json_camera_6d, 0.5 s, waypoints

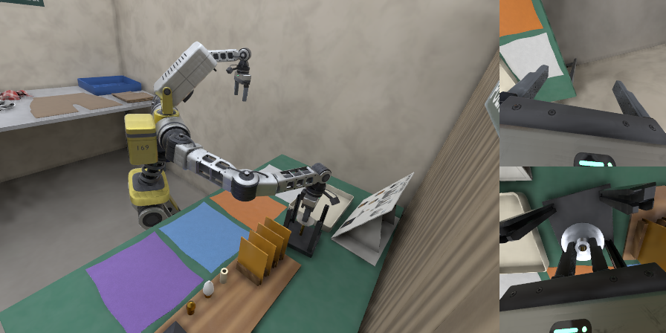R 229 203 1003, -13 86 50, -48 39 -79, 23. L -52 -386 1356, -13 86 50, -41 -50 76, 110. Base. Camera 1596, 13 -86 -50
{"right": {"position": [0.229, 0.203, 1.003], "rotation": [0.868, 0.340, -0.363, -0.481, 0.388, -0.786], "gripper": 0.023}, "left": {"position": [-0.052, -0.386, 1.356], "rotation": [-0.904, 0.107, -0.413, -0.408, -0.504, 0.761], "gripper": 0.110}, "base": [0.000, 0.000, 0.000]}

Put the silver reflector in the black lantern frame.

{"right": {"position": [0.227, 0.213, 1.009], "rotation": [0.868, 0.340, -0.363, -0.481, 0.387, -0.787], "gripper": 0.017}, "left": {"position": [-0.052, -0.386, 1.356], "rotation": [-0.904, 0.107, -0.413, -0.408, -0.504, 0.761], "gripper": 0.110}, "base": [0.000, 0.000, 0.000]}
